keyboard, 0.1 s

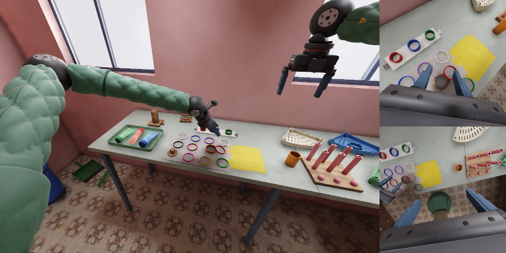R 389 168 481, 0 100 0, 97 0 -25, 110. L 132 415 594, 52 81 28, 41 5 -91, 51. Base. Camera 543, 0 55 84, 100 0 0

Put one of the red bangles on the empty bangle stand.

L> d9 f9 s6 e1 j3 z26
